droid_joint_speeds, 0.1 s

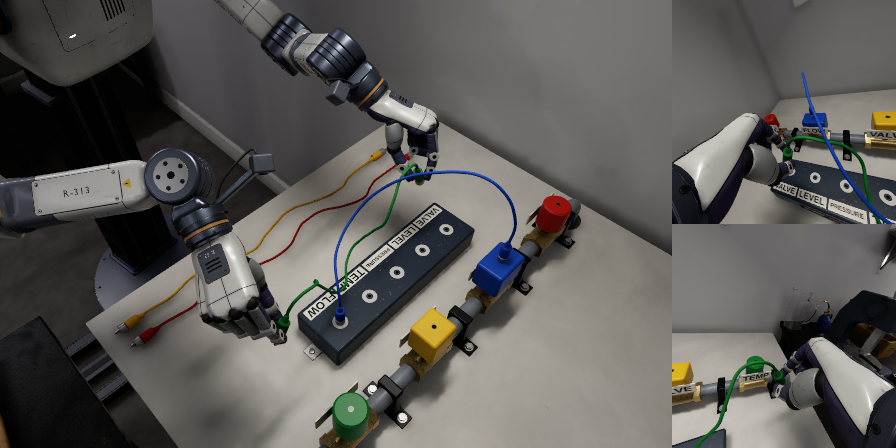R joints 71 35 -68 82 21 -72 99, 763 -238 216, 48 15 -87, 68 -69 26, 3, tips 15 35 124, 15 61 126, 7 45 63, -10 43 56, -22 42 51. L joints 54 10 -35 79 2 -78 64, 757 113 211, 36 -18 -91, -85 -47 -25, 3, tips 15 -35 124, 16 -61 125, 7 -45 63, -10 -43 56, -22 -42 51. Torso joints 722. Base. Camera 1020 -456 807, -39 52 -76, 80 60 0

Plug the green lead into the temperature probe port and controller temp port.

[0.00, -0.19, 0.23, -0.59, 0.12, 0.38, 0.26, 1.00, 0.010, 0.030, -0.010, 0.011, -0.039, -0.018, 0.000, 0.000, 0.000, 0.000, 0.000, 0.000, 0.000, 0.000, 0.000, -0.14, -0.39, 0.11, -0.31, -0.17, 0.38, 0.61, 1.00, 0.000, 0.000, 0.000, 0.000, 0.000, 0.000, 0.000, 0.000, 0.000, 0.000, 0.000, 0.000, 0.000, 0.000, 0.000, 0.015, 0.000, 0.000, 0.00]
